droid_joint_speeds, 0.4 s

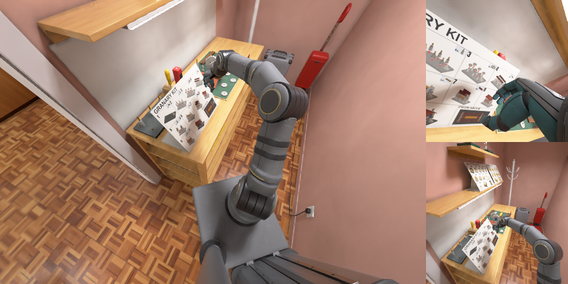R joints 37 36 45 79 -18 38 -11, 618 -3 242, 1 2 -100, 96 28 2, 36, tips 13 15 104, 18 64 105, 4 63 105. Torso joints 577. Base. Head -15 58. Camera 5 140 715, 51 -14 -85, -26 -97 0

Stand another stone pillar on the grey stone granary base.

[0.00, -0.01, 0.00, 0.01, 0.00, 0.00, 0.00, 0.55, 0.000, 0.000, 0.000, 0.000, 0.000, 0.000, 0.000, 0.000, 0.000, 0.000, 0.015, -0.156, 0.332, 0.00, 0.00]
